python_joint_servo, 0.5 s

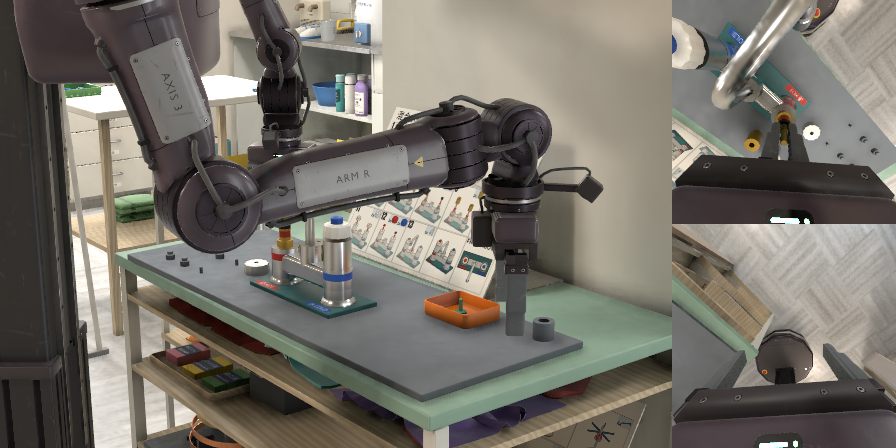R joints 12 -5 -26 87 7 -100 19, 477 -36 178, 0 0 -100, 0 -100 0, 110. L joints 20 105 -88 101 -22 3 167, 160 564 138, 0 0 -100, -98 21 0, 11. Torso joints 931. Base. Camera 335 -1282 608, -5 97 -25, 100 4 -2
right.servo_j([0.215, -0.083, -0.458, 1.517, 0.128, -1.747, 0.338])
right.gripper.move(0.110)
left.servo_j([0.346, 1.831, -1.534, 1.770, -0.380, 0.058, 2.914])
left.gripper.move(0.011)
torso.move(0.931)
base.move(0.000, 0.000, 0.000)

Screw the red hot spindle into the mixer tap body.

right.servo_j([0.214, -0.082, -0.458, 1.518, 0.128, -1.747, 0.338])
left.servo_j([0.259, 1.831, -1.464, 1.772, -0.367, 0.059, 2.274])
left.gripper.move(0.000)
